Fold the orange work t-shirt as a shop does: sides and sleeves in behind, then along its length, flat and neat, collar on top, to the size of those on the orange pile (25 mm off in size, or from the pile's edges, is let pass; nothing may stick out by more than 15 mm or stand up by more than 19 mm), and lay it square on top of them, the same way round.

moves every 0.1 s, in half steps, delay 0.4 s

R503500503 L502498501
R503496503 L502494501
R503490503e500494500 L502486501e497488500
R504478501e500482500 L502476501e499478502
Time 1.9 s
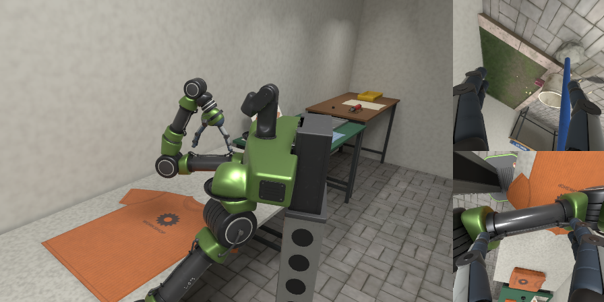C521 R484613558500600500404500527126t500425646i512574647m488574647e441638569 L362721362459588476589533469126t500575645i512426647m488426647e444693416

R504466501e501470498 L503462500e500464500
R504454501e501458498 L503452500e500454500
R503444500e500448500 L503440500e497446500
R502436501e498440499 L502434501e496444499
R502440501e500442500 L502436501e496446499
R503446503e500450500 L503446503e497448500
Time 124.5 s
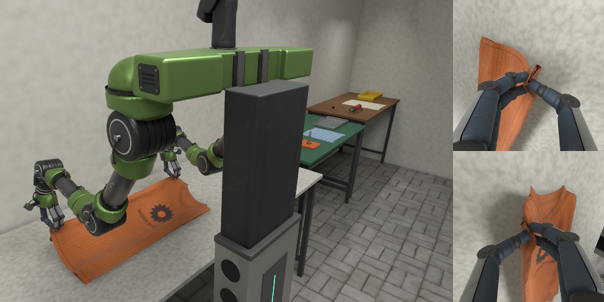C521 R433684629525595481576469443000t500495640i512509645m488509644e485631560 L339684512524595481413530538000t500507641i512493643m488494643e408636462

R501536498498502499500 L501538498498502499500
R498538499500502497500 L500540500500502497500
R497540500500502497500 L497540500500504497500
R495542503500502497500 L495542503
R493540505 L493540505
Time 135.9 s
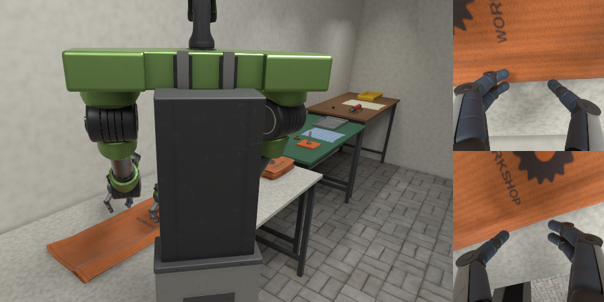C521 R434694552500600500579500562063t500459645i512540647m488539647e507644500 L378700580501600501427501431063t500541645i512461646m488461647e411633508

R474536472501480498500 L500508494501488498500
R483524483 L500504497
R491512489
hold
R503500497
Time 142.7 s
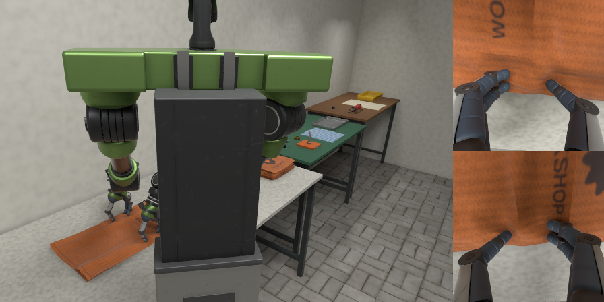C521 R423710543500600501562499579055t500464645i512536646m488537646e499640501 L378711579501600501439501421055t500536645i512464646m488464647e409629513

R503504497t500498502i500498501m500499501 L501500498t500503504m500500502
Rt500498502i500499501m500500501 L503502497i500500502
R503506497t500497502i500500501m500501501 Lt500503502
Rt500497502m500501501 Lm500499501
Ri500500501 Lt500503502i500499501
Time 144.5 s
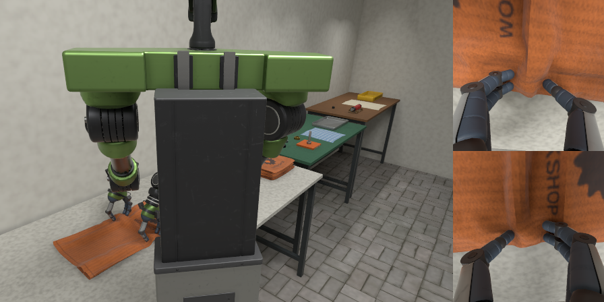C521 R423710543501600501562499579047t500467645i512531646m488532646e499640501 L378711579501600501439502421048t500533645i512468647m488468647e409629513

Rt500513496i500487497m500488497 Lt500487496i500513497m500513497
R503502497t500502502i500495501m500496501 L503500497t500497501i500505500m500505500
R503504497t500498504i500498502m500500502 Lt500501503i500502501m500501501
Rt500497504i500499502m500501502 L501502498t500502503i500500501m500500501
Rt500497502i500500501 L501504498t500503502i500499501m500499501
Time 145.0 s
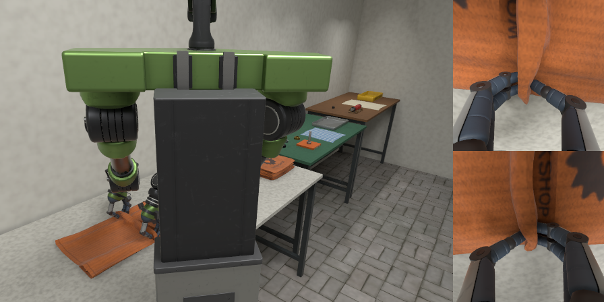C521 R423711543501600501562498579007t500490638i512514642m488514642e499640501 L377712579501600501439502421006t500509638i512487642m488486643e409629512

R504508498t500497502i500500501 Lt500503502i500499501m500499501
Rt500496502i500501501m500501501 Lt500504502i500498502m500498501
Lm500498501
Rt500494502i500504501m500503501 Lt500506502i500496502m500496501
R503506497t500490502i500508502m500507501 Lt500509502i500492501m500493501
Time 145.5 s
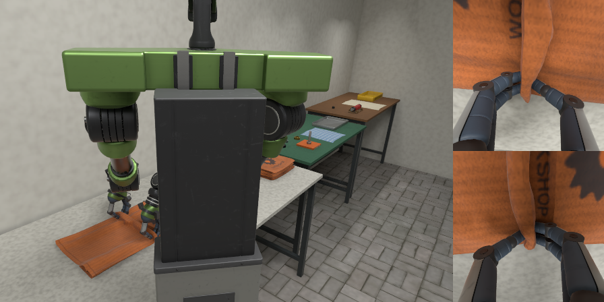C521 R423711543501600502562498579009t500488642i512514644m488515645e499640501 L378711579501600501439502421009t500512642i512487644m488486644e409629513

Rt500488502i500510502m500509501 L503504497t500511502i500489501m500491501
Rt500489502i500510502m500508501 Lt500511502i500489501m500492501
Rt500490502i500509502m500506501 L501504496t500510502i500491502m500493501
Rt500491502i500508501m500505501 Lt500509502i500493502m500495501
Rt500492503i500507502m500504501 Lt500508502i500494502
R504506498t500495502i500504501m500502501 Lt500502501i500499501m500501500
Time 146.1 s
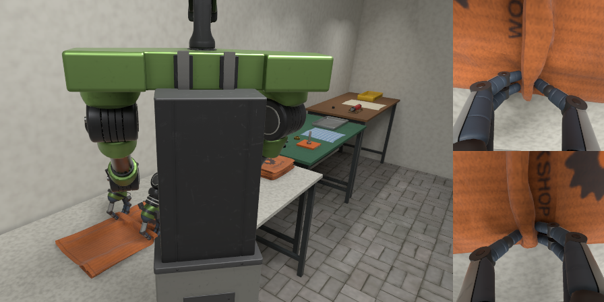C521 R423711543501600502562498579023t500480644i512519645m488521646e499640501 L378711579501600502439502421023t500519644i512481645m488479646e409628513

Rt500506499i500494499m500494499 Lt500494499i500505499m500506499
Rt500516495i500486497m500486496 L501504498t500484495i500512497m500513497
Rt500522491i500482494m500481494 Lt500477491i500518494m500518494
Rt500519492i500484495m500484495 Lt500480492i500516495m500516495
Rt500509497i500490498m500491498 Lt500490497i500510498m500509498
R503502497t500503501i500495500m500496500 L503500497t500497500i500504500m500504500
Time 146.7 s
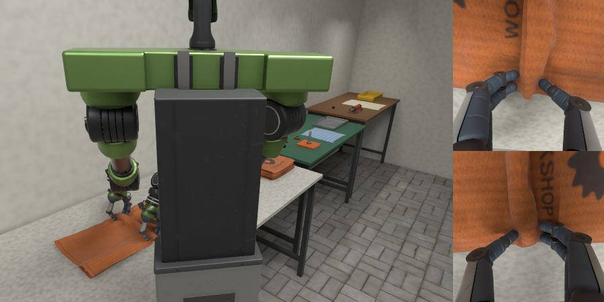C521 R423710543501600501562499579032t500476645i512524646m488525647e499640501 L377711579501600501439502421031t500524645i512476646m488476646e409629513

R503504497t500500502i500498501m500499501 Lt500499502i500502501m500502501
Rt500499502i500499501m500500501 L503504497t500500502i500501501m500500501
Rt500498502i500500501m500500501 Lt500501502i500500501m500499501
R503508497t500498502m500500501
Rt500497502i500501501m500501501 L503504497t500503501i500499501m500499501
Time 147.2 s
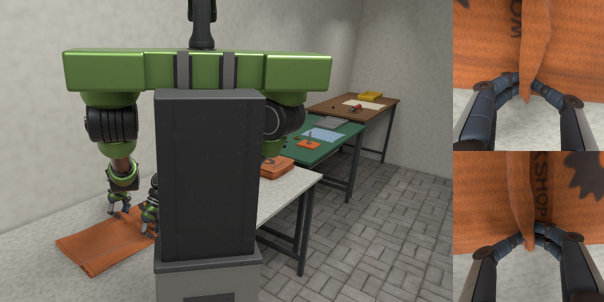C521 R423711543501600501562498579006t500489641i512513644m488512644e499640501 L378711579501600501439502421007t500511641i512487644m488487644e409629512

Rt500495502i500503501m500503501 Lt500506502i500496501m500497501
R504508498t500493502i500505501m500504501 Lt500507502i500495502m500496501
R504506498t500493502i500505502m500505501 Lt500507502
Rt500492503i500505502 L500504497t500507502i500495502m500497501
Rt500495502m500502501 Lt500504502i500497501
Rt500502500i500499500m500497499 Lt500498500i500501500m500502500
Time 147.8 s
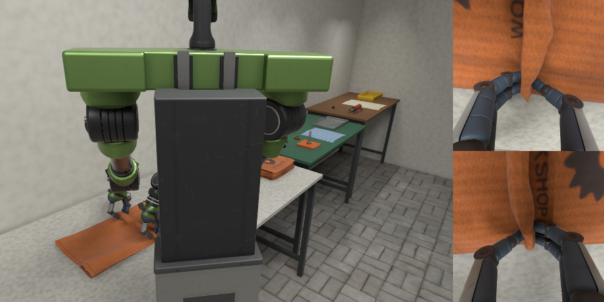C521 R423711543501600502562498579010t500487643i512514645m488514646e499640501 L378711579501600502439502421011t500514644i512486645m488485646e409629513

Rt500507497i500494498m500492497 Lt500493498i500506499m500507498
Rt500511496i500491497m500489497 L503504497t500489496i500509497m500509497
R501506498t500512496i500490497m500489497 L503502497t500489496i500510497m500510497
Rt500517492i500486495m500485495 L503502497t500487494i500510496m500511496
Rt500520489i500483493m500483492 Lt500485493i500512495m500512495
R503506497t500523487i500481492m500481491 Lt500479488i500518492m500517492
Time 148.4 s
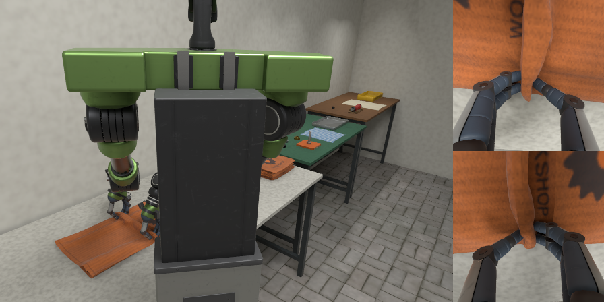C521 R423711543501600501562498579009t500487643i512514645m488513645e499640501 L377711579501600501439502421010t500513643i512487645m488486645e409629513

Rt500524486i500480491m500480490 Lt500476486i500520491m500519491
Rt500525485i500479490m500479490 L501504498t500475485i500521490m500520490
R504506498 Lm500521490
Lt500475485i500521490
hold
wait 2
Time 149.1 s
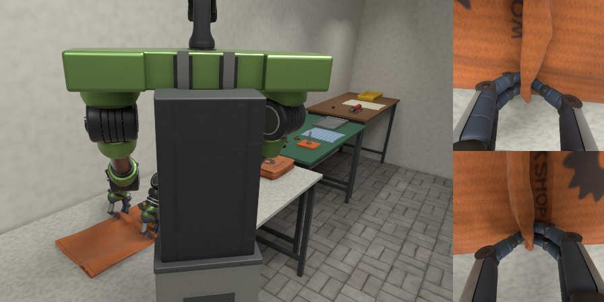C521 R423711543501600502562498579004t500490642i512512644m488510644e499640501 L378711579501600501439502421004t500510642i512489644m488489644e409629512

R504508498
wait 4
R505496497 L500490497502500501500
R507484498501498498500 L498478499503502500500
R508472499504498495500 L500466500505502497500
R507460501509500492500 L503458500509500492500
R506454502513500491500 L504454501513500491500
R506452502515500489500 L506450502515500489500
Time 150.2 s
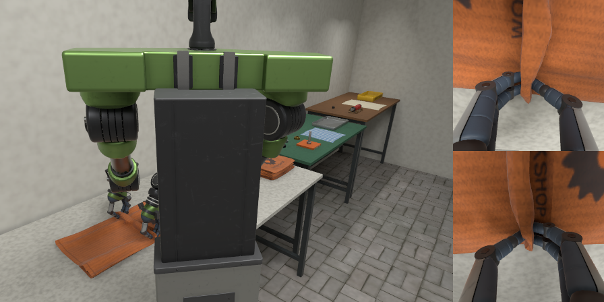C521 R423711543501600502562498579004t500490642i512512644m488510644e499640501 L377711579501600502439502421004t500511642i512489644m488490644e409629512

R506452505516500487500 L507450504516500487500
R508452507517500486500 L509450508516500487500
R509450511517500486500 L508448509519500487500
R511448515519498484500 L509446511520498486500
R514446517520498486500 L512446513522498484500t500475485
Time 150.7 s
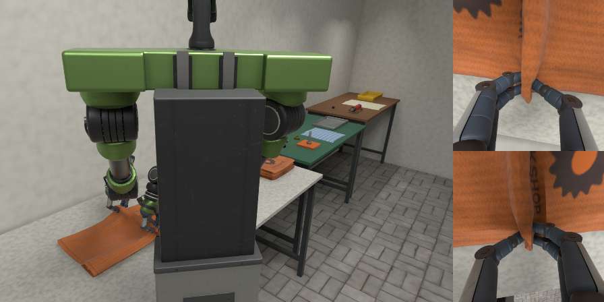C521 R425702544507599509561489579004t500490642i512512644m488510645e500641499 L378702580507599510439512422004t500510642i512489644m488490644e409633506

R516444522522498484500 L513446516520498483500
R519444524522496484500 L514446517520498483500i500522489
R519444527523496483500 L514446520522496484500
R519446530523494483500m500479489 L516446522522496484500
R521446531523496483500 L516446522522494484500
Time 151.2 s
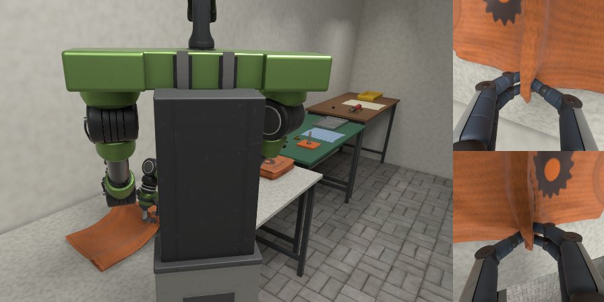C521 R427692547517596522558472576004t500490642i512512645m488510645e498641498 L380691583517596524442529424004t500510642i512488645m488489644e409637501

R521448531522494484500 L516446522522494484500
R521448531522494484500 L516446522522494484500
R521450531520494486500 L514448523522494484500
R521450534522494487500i500478489 L513448522522494487500
R520452535522492487500 L512450523522492487500
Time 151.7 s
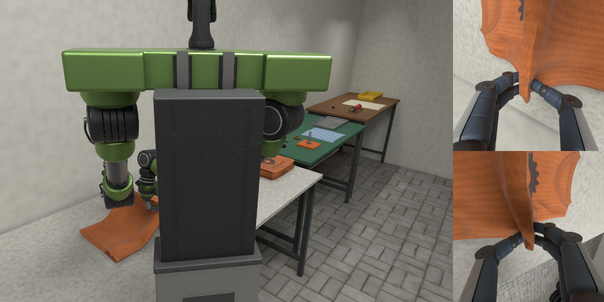C521 R431680554527588538551453572003t500491642i512512645m488511645e495640498 L383680588527588538448547428004t500509642i512488645m488489645e407637500

R521452537522492487500 L512452523522492487500
R520454538519492487500 L512454523520492486500
R521456540519492487500 L510456522519492487500
R520458541518490489500 L510458522518490489500
R520460541519490490500 L510460522519490490500
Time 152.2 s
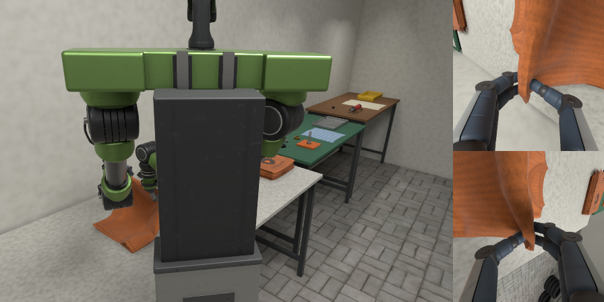C521 R435670562533578552542438566003t500491641i512513645m488511645e494639498 L385669593533578553457562434004t500509641i512488645m488488645e406638498

R518462540518490492500 L510460522519490490500
R520464538518490492500 L509464521516490490500
R518466537516490490500 L509466521515490492500t500477487
R517468536515490492500 L509468521514492493500
R515472534514492493500 L508470518514492493500
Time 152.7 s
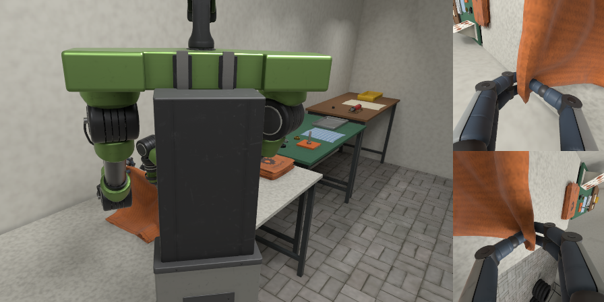C521 R438661571535568564533426559003t500491641i512513645m488511645e493638499 L387661599535567565467574441004t500508641i512487646m488488645e406638498

R515474532512492495500 L508474515512492495500i500524488
R511482520 L508480509
Lm500523488
hold
L501498498
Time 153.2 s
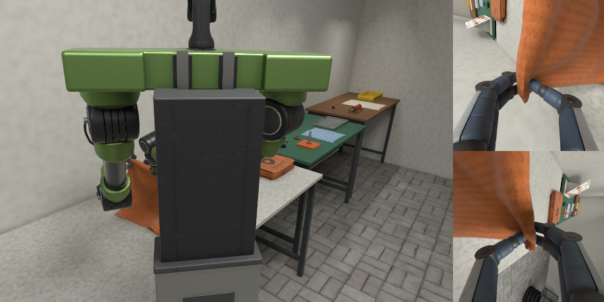C521 R442654579534558574524419553003t500492641i512513645m488511645e493638500 L388654604534558574475581448003t500508641i512487646m488488646e405638498

R501498498
hold
hold
hold
hold
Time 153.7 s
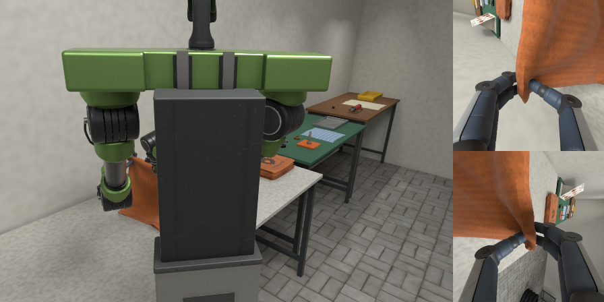C521 R442653581534556576523417551003t500492641i512513645m488511645e493638501 L389652605534556576477583449003t500508641i512487646m488488646e406638498

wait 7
R503492497e499492502 L503490497e499492502
R503480497e499480502 L503478497e499480502
R503464497e499464502 L503462497e499464502
R503448497e497452503 L503448497e499452502
R503436497e496444505 L503436497e498444506
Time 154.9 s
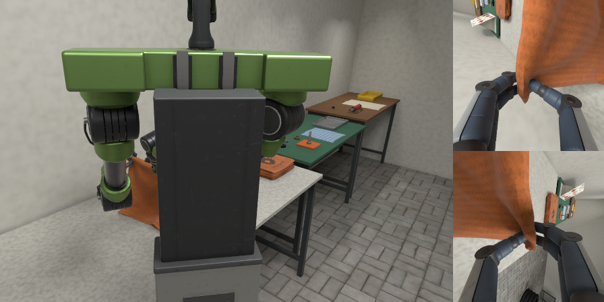C521 R442653582534556576523417551003t500492641i512513645m488511645e493638501 L389652605534556576477583449003t500508641i512487646m488488646e406638498

R503434500e496442505 L504434498e498442506
R503438500e497444503 L503438500e499442504
R503444500e497444503 L503442500e499444504
R503446497e499446502 L501444498e499446502
R503446497e499446502 L503444497e499446502
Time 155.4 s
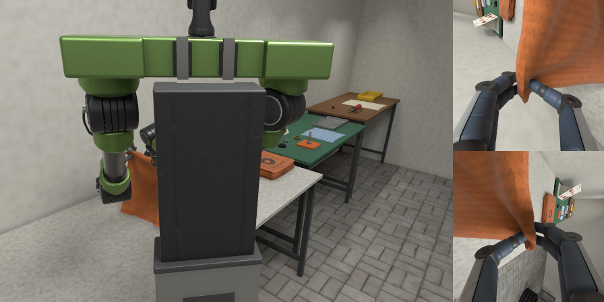C521 R442643581534556576523417551003t500492641i512513645m488511645e493631501 L389643605534556576477583449003t500508641i512487646m488488646e406631498

R503444497e499446502 L503444497e499446502
R503446497e499446502 L503446497e499446502
R503446497e499446502 L503446497e499446502
R504446498e499446502 L501446498e499446502
R504446498e499446502 L503446500e499446502
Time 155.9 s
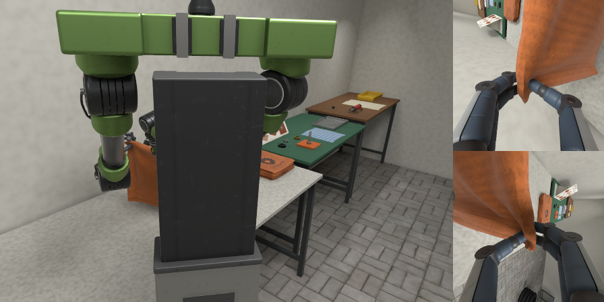C521 R442632582534556576523417551003t500492641i512513645m488511645e493619501 L389631605534556576477583449003t500508641i512487646m488488646e405620498

R504448498e499446502 L503446500e499446502
R503454497e500448500 L504452498e500448500
R503464497e503454500 L503462497e501454498
hold
hold
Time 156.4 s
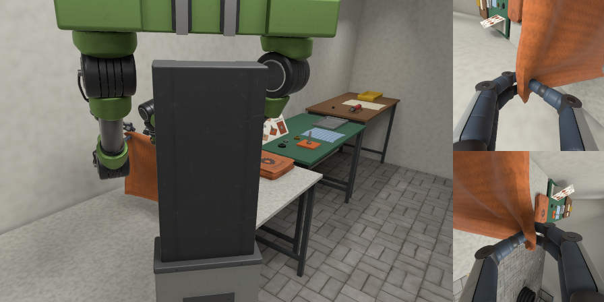C521 R442621582534556576523417551003t500492641i512513645m488511645e493608501 L388620605534556576477583449003t500508641i512487646m488488646e405609498

hold
hold
hold
hold
hold
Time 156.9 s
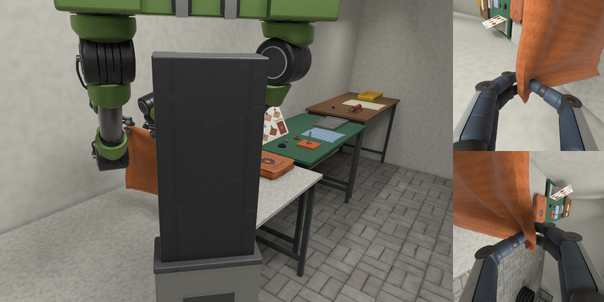C521 R442615581534556576522417551003t500492641i512513645m488511645e493601501 L389615605534556576477583449003t500508641i512487646m488488646e406601497

hold
hold
hold
hold
hold
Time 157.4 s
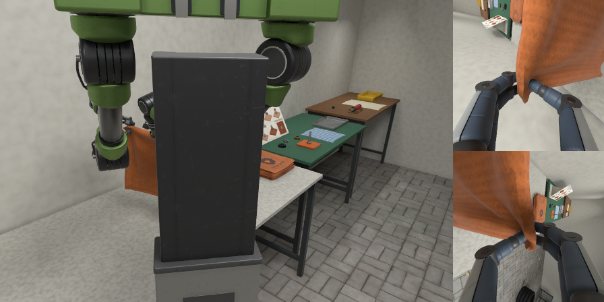C521 R442615581534556576523417551003t500492641i512513645m488511645e493601501 L388615605534556576477583449003t500508641i512487646m488488646e406601498

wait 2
R505494504500498500500 L504496501501498498500
R508492509502496501500 L506496508500496497500
R511490520502494501500 L508494512498494499500
R513490527502494501500 L510492516500492500500
R517490536500492500500 L510490519500490500500
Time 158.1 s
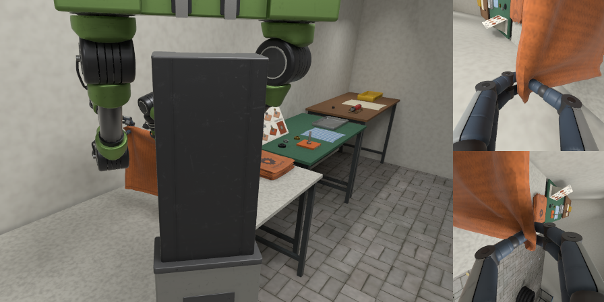C521 R442615581534556576522417551003t500492641i512513645m488511645e493601501 L388615605534556576477583449003t500508641i512487646m488488646e406601498

R518490540500490500500 L512488523500490500500
R522488545500488500500 L512486526500488500500
R524486552500488500500 L515486529500488500500
R525486556500488500500 L518486531500486500500
R527486560500486500500 L519484533500486500500
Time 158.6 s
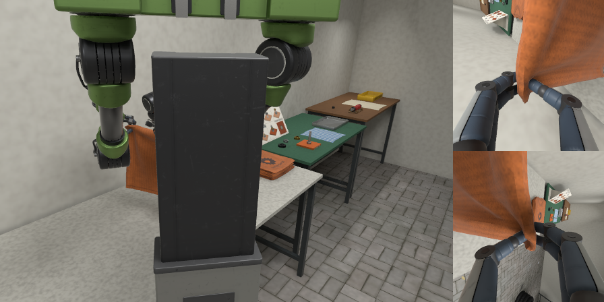C521 R444614587530556577521417552003t500492641i512513645m488511645e494600503 L390614608530556577480583448003t500508641i512487646m488488646e406600499

R529486565500484500500 L521484534500484500500
R531486569500484500500 L522486535499484502500
R532486570500484500500 L524486537499484502500
R534488571499482502500 L527484539499484502500
R535488573499482502500 L527488539498482499500
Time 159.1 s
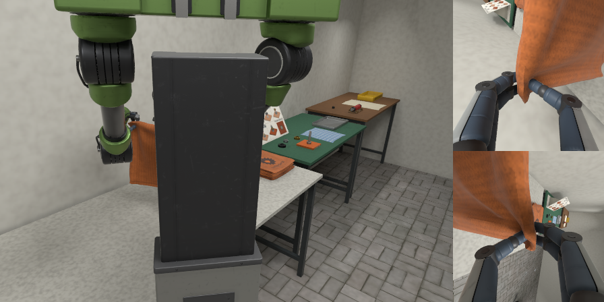C521 R449611599523556579516417554003t500492641i512513645m488511645e496599508 L392611615523556580485583446003t500508641i512487646m488488646e408598504

R535488575497482500500 L530488539498482499500
R535488575498482499500 L530490539498482499500
R535490575500482500500 L533488539500482500500
R535490573500482500500 L533488539499482502500
R535492573499482502500 L532490536499482502500
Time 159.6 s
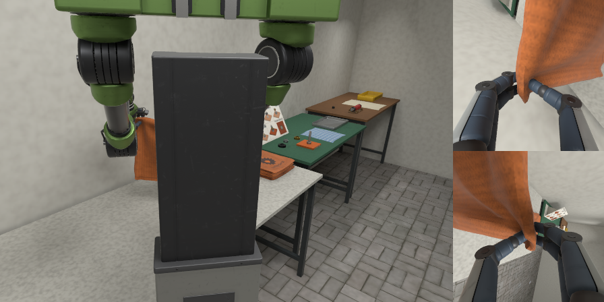C521 R455609615512557581509418556003t500492641i512513645m488511645e499597515 L397609624513557581491582444003t500508641i512487646m488488646e410594509

R535490570497482500500 L532490536497482500500
R535492570497484500500 L534492534497482500500
R533492566497484500500 L534492534498484499500
R530492563497484500500 L532492533498484499500
R528492559497486500500 L530492529498486499500
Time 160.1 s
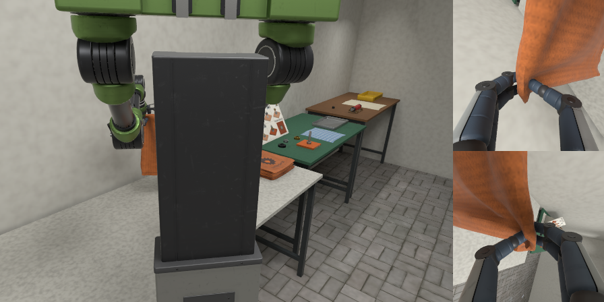C521 R461608631502558581502419558003t500492641i512513645m488511645e501592524 L403608633502558581498581442003t500508641i512487646m488488646e414590516

R527492555498486499500 L529492528497486500500
R525494551498488499500 L527496524497488500500
R525496545500488500500 L526494522497488500500
R521496540499490502500 L522496517498490499500
R518496534499490502500 L521494515498492499500
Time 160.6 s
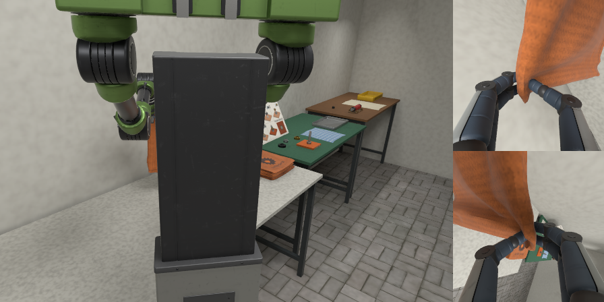C521 R467607645493560580495420560003t500492641i512513645m488511645e504585534 L409607640493560580506580441003t500508641i512487646m488488646e419584522

R515496526 L516498512498494499500
R513496519498494499500 L513496509500494500500
L507498504500496500500
R503496503
hold
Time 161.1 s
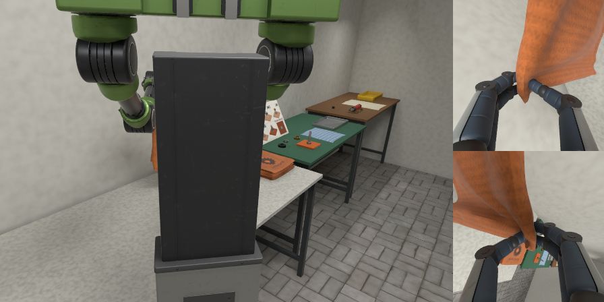C521 R472606655487561578490421560003t500492641i512513645m488511645e507578542 L414606645487561578510579440003t500508641i512487646m488488646e422578527

L501496496
hold
hold
hold
hold
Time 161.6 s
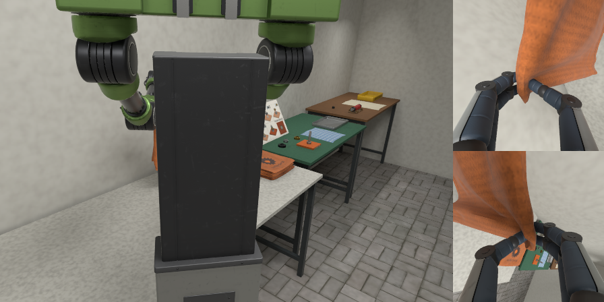C521 R473606657486562577489421561003t500492641i512513645m488511645e508575544 L415606647486561578511579440003t500508641i512487646m488488646e423576528

R500496494
hold
hold
hold
hold
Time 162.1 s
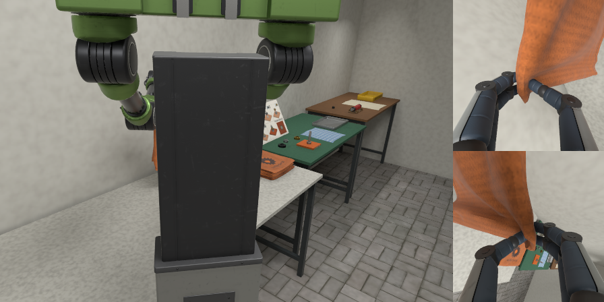C521 R473606657486562577489421561003t500492641i512513645m488511645e508575544 L415606647486561578511579440003t500508641i512487646m488488646e423576528

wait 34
B501497501
B502493502
B503489504
B503485505
B504481506
B505478508
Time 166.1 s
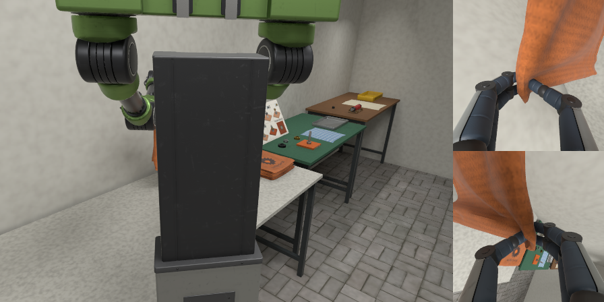C521 R472606657486562577489421560003t500492641i512513645m488511645e508575545 L415606647486561578512579440003t500508641i512487646m488488646e424576529

L504496495 B507474509
B507471510
B508467511
B509464513
B510460514
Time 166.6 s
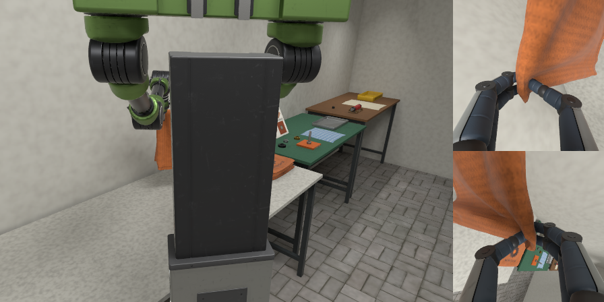C521 R476606660484562577487421560003t500492641i512513645m488511645e514575548 L419606649484561577513579440003t500508641i512487646m488488646e430576531

B511457515
B512454516
B512452517
B513449518
B513446518
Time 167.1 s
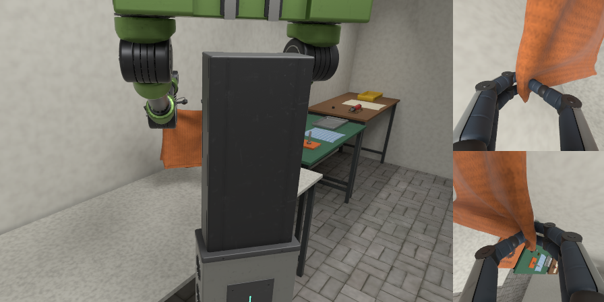C521 R484606669480562576484421560003t500492641i512513645m488511645e529575560 L427606654481561576516579441003t500508641i512487646m488488646e446576538

B514443519
B515441520
B516439522
B516437522
B517435523
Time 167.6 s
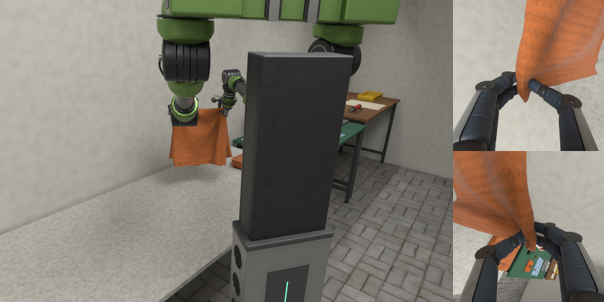C521 R495606680475562575481421558003t500492641i512513645m488511645e547575575 L439606662476561575520579442003t500508641i512487646m488488646e466576547

B517434523
B518432524
R503498497 B518431524
B518430524
B518429524
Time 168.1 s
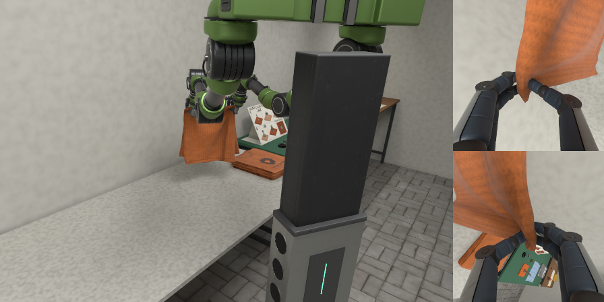C521 R506606694470562573476421557003t500492641i512513645m488511645e563575590 L451606671470561573524579443003t500508641i512487646m488488646e484576558

B519428525
B519428526
Rm500478489 B519428525
B519428525
B519428525
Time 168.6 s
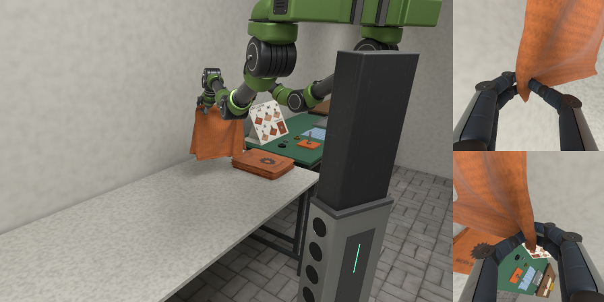C521 R517606711463562570471421555003t500492641i512513645m488511645e584575614 L465606684464561570529579446003t500508641i512487646m488488646e508576574

B518428525
B518428525
B518429525
B518431524
B518432523
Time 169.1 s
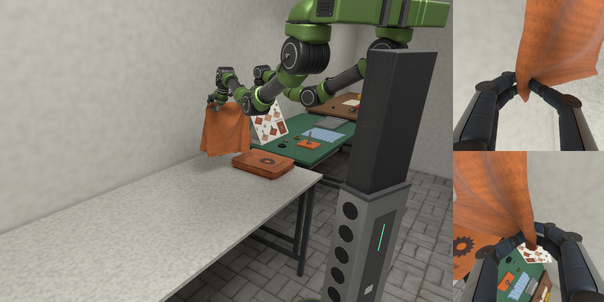C521 R528606731457562566466421552003t500492641i512513645m488511645e603575640 L478606699457561566534579449003t500508641i512487646m488488646e531576593

B518433523
B517434523
Ri500477489 B516436523
B516438522
B516441521
